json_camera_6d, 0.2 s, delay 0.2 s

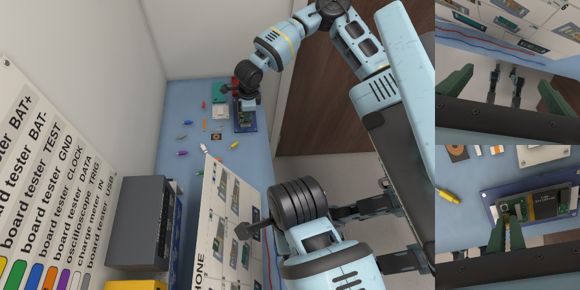R 116 -112 950, 9 54 84, -1 -84 55, 9. L 138 201 549, 9 54 83, -5 -83 55, 110. Base. Camera 796, -9 -54 -83
{"right": {"position": [0.116, -0.112, 0.950], "rotation": [-0.996, 0.054, 0.067, -0.009, -0.838, 0.546], "gripper": 0.009}, "left": {"position": [0.138, 0.201, 0.549], "rotation": [-0.995, 0.091, 0.045, -0.051, -0.834, 0.549], "gripper": 0.110}, "base": [0.000, 0.000, 0.000]}

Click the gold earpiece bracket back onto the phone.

{"right": {"position": [0.116, -0.109, 0.954], "rotation": [-0.996, 0.053, 0.065, -0.009, -0.839, 0.544], "gripper": 0.000}, "left": {"position": [0.138, 0.201, 0.549], "rotation": [-0.995, 0.091, 0.045, -0.051, -0.834, 0.549], "gripper": 0.110}, "base": [0.000, 0.000, 0.000]}
